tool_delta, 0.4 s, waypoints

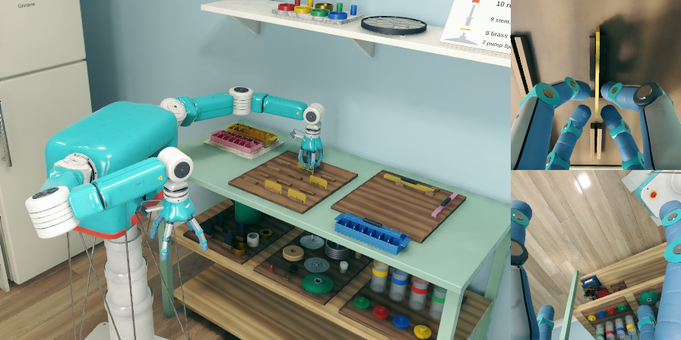R -177 801 1211, 0 100 0, 36 0 93, 126, tips 0 -73 123, 72 0 123, 0 72 123, -72 0 123. L 233 961 1996, 0 100 0, -12 0 99, 18, tips 0 16 123, 16 0 123, 0 -16 123, -16 0 123. Base. Camera 1006, 1 44 90, 100 -2 0

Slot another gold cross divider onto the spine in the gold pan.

R500500500500500500500m500500500r500500500 L499500500500500501488t500493500i494500500m500508500r506500500 B500500500
